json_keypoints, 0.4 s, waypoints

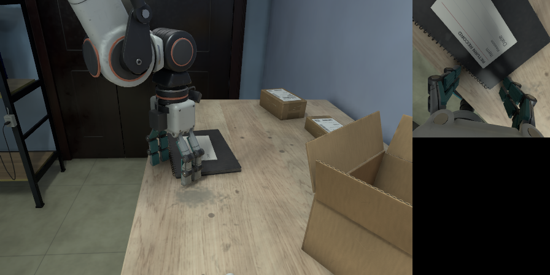R 256 -451 14, -1 0 -100, -86 -52 1, 96. Camera -274 -381 356, 86 -23 -45, -25 -97 2
{"arm": {"points": [257.7, -451.4, 134.4, 306.3, -421.2, 13.9, 206.7, -481.4, 14.9]}}

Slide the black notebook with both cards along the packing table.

{"arm": {"points": [327.5, -469.4, 134.1, 379.4, -443.8, 14.0, 275.1, -495.3, 14.2]}}
